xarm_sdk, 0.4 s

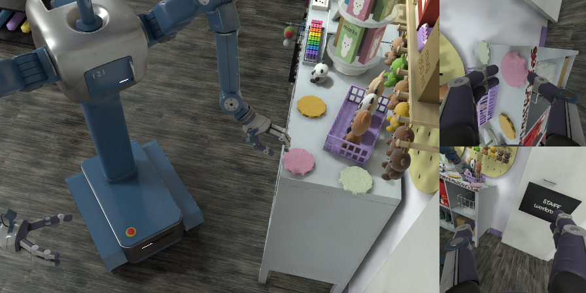R 601 -326 1124, 50 85 -14, 83 -44 34, 126, tips 0 -75 146, 12 74 147, -12 74 147. L 596 376 1026, 59 44 -68, -47 -50 -73, 48, tips 0 33 145, 12 -32 146, -12 -32 146. Camera 1256 -254 2216, -51 32 -80, 51 86 1
right.set_servo_cartesian([600.6, -326.3, 1123.9, 113.0, -68.4, 127.8])
right.set_gripper_position(850)
right.move_thumb(0.0, -74.9, 145.6)
right.move_index(11.5, 73.7, 146.7)
right.move_middle(-11.5, 73.7, 146.7)
left.set_servo_cartesian([596.1, 376.3, 1025.8, -133.2, -5.1, -48.6])
left.set_gripper_position(323)
left.move_thumb(0.0, 33.5, 145.2)
left.move_index(11.5, -31.5, 146.1)
left.move_middle(-11.5, -31.5, 146.1)

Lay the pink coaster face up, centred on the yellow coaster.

right.set_servo_cartesian([600.8, -326.1, 1123.5, 112.9, -68.5, 127.9])
right.move_index(11.5, 73.6, 146.8)
right.move_middle(-11.5, 73.6, 146.8)
left.set_servo_cartesian([590.3, 386.0, 1015.6, -129.4, -0.9, -45.0])
left.set_gripper_position(345)
left.move_thumb(0.0, 34.7, 145.4)
left.move_index(11.5, -33.5, 146.3)
left.move_middle(-11.5, -33.5, 146.3)
